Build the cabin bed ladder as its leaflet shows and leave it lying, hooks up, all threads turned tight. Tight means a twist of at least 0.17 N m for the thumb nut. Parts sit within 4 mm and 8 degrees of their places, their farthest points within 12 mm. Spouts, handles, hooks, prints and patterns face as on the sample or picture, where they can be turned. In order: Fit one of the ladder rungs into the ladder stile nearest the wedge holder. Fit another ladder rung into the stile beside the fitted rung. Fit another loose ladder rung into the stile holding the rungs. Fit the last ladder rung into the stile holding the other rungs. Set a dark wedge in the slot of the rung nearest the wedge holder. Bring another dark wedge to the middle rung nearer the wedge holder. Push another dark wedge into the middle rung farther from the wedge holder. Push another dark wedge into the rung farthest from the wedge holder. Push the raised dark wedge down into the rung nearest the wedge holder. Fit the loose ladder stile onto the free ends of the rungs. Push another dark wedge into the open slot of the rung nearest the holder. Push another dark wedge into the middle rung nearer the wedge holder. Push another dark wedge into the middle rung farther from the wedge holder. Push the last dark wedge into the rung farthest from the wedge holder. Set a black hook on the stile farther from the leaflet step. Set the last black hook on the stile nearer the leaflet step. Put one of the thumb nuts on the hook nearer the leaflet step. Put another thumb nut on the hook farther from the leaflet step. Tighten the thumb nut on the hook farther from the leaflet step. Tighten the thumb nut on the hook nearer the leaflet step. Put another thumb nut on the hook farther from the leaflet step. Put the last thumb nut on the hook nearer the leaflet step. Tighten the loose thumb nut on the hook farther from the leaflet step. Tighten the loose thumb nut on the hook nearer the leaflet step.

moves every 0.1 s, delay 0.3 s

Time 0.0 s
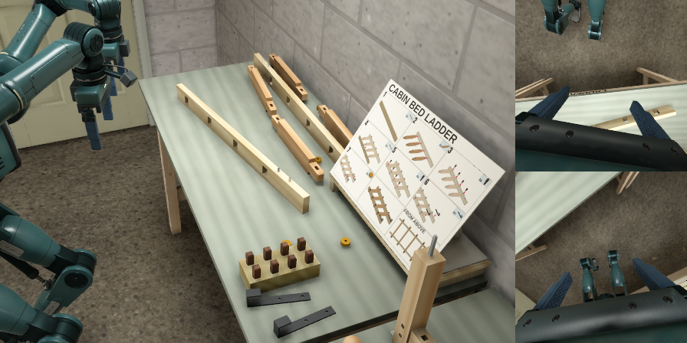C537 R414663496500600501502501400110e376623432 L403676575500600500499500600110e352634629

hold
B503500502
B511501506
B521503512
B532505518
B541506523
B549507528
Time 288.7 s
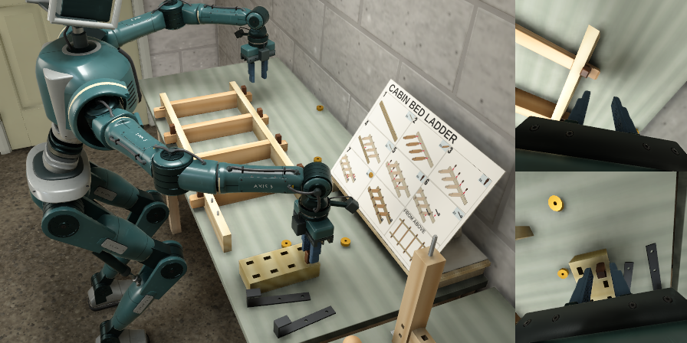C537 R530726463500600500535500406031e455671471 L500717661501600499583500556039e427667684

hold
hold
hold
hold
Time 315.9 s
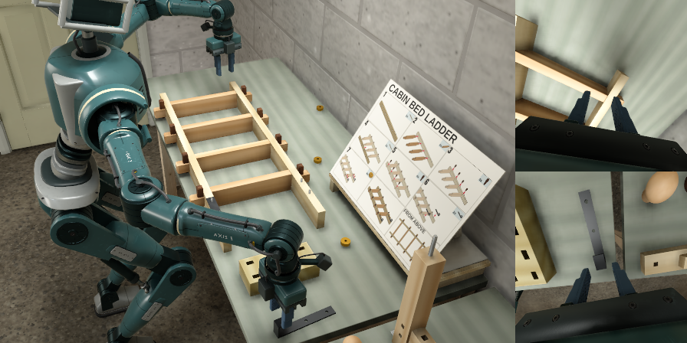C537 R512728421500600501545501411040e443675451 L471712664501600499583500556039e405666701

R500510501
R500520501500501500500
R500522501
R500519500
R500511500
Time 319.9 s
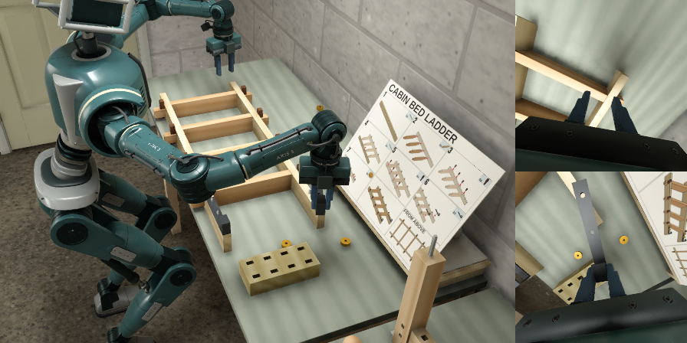C537 R537707486500600501600500499021e468672467 L471712664501600499583500556039e405666701

R512516531500486500500
R508521519501491500500
R503520508501496500500
R500512502
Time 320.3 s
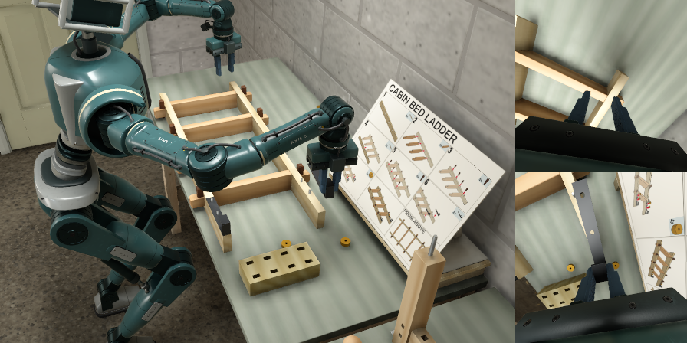C537 R544708502500600500597500526021e476672476 L471712664501600499583500556039e405666701

R500504500
hold
hold
hold
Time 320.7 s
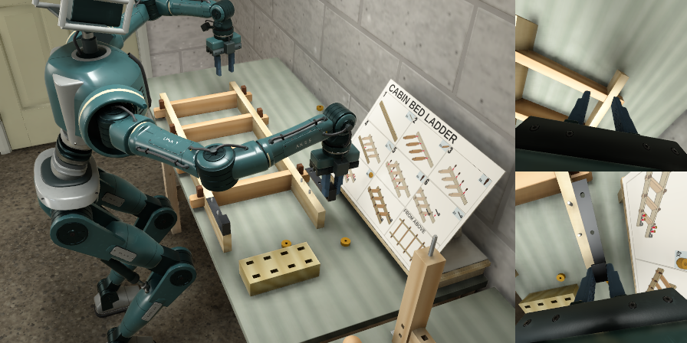C537 R546717508500600501594500534021e478674479 L471712664501600499583500556039e405666701

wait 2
R498499500
R496500499
R495500498
R495500498e496497495
R495500498
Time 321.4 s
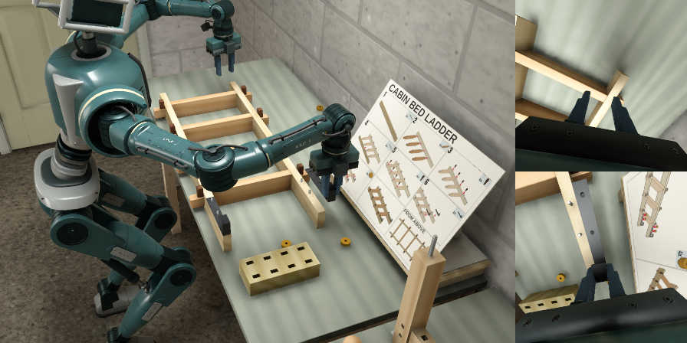C537 R545717508500600501594500534021e478674478 L471712664501600499583500556039e405666701

R495500498
R494501498
R494501498
R495501498500499500500
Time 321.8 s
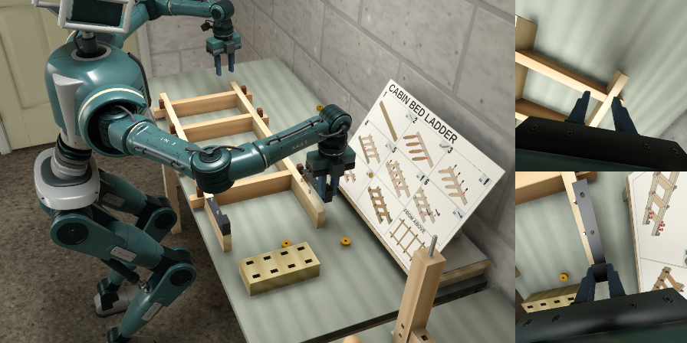C537 R543717507500600501594500534021e476674476 L471712664501600499583500556039e405666701

R495501499
R495501498
R497503499
R499505500
